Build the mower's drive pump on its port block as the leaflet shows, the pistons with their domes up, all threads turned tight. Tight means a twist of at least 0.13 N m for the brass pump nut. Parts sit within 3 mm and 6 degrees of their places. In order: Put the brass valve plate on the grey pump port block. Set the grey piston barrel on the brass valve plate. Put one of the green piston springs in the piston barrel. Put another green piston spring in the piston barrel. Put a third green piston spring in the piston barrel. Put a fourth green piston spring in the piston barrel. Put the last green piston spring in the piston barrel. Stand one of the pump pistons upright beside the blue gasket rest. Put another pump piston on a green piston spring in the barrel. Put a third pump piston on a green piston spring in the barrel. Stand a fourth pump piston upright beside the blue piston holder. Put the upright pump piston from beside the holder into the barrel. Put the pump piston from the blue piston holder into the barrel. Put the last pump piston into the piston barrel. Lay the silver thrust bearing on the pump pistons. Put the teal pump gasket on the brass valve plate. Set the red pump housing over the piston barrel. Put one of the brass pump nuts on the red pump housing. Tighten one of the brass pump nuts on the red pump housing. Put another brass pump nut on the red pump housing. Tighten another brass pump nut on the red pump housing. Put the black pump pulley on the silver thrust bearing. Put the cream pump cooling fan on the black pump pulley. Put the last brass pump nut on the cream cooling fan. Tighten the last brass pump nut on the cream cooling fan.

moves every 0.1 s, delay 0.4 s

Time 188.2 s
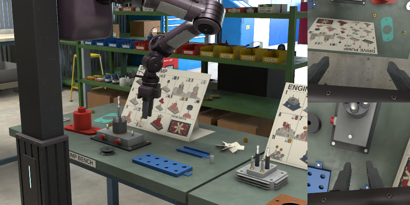C513 R496612662490599507555500584028e544512601 L491507740500600500428500569110e415432731

R525504478500533499500
R526505478500533499500
R526506478500533500500
R525506477500533500500
R525506477500533500500
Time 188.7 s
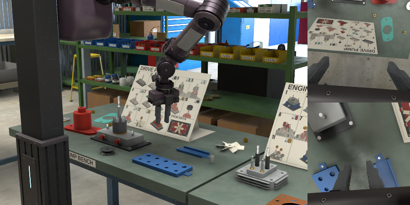C513 R511615650495599511594500535028e542507581 L491507740500600500428500569110e415432731

R526506477500532500500
R525507477500532500500
R525508477500533499500
R525508478500533499500
R525508477500533500500
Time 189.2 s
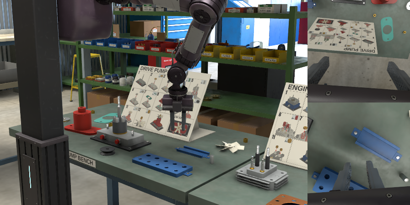C513 R526618637503599512596500472028e537502570 L491507740500600500428500569110e415432731

R525509477500533500500
R524509477500532500500
R523509479500531499500
R518508482500525499500
R511505488500517500500
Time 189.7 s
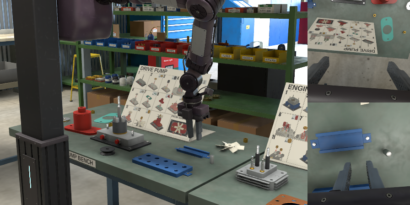C513 R540623624509599507561500421028e535499566 L491507740500600500428500569110e415432731

R506502493500510500500
hold
hold
hold
hold
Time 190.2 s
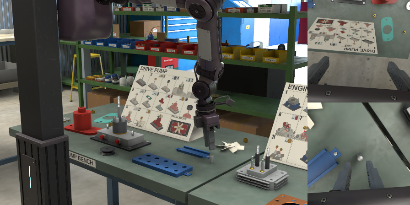C513 R550628615512599503519500402028e535500565 L491507740500600500428500569110e415432731

hold
R498499501
hold
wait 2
R498503500
R498508500e504505508
